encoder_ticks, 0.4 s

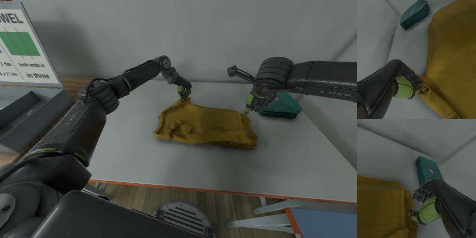R joints 118 33 -113 105 -106 82 -83, 526 -159 123, -1 -1 -100, 90 -43 0, 30, tips 15 24 124, 21 70 125, 4 70 125, -12 70 122, -28 72 109. L joints 84 28 -79 55 103 -63 -39, 642 139 39, 0 -1 -100, -50 87 -1, 0, tips 15 -40 125, 21 -52 126, 5 -51 126, -12 -47 121, -28 -49 109. Torso joints 291. Base. Camera 100 21 459, 65 18 -73, 27 -96 0
3394,2428,763,3248,838,2976,1105,30,15,24,124,21,70,125,4,70,125,-12,70,122,-28,72,109,3000,2365,1152,2670,3225,1332,1605,0,15,-40,125,21,-52,126,5,-51,126,-12,-47,121,-28,-49,109,291,0,0,2048

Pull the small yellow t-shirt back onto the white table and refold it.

3345,2414,776,3146,822,2847,908,30,15,25,124,21,70,125,4,70,125,-12,70,122,-27,72,110,2999,2365,1152,2670,3225,1333,1604,0,19,-75,106,19,-31,116,5,-40,120,-12,-47,121,-27,-49,109,292,0,0,2048
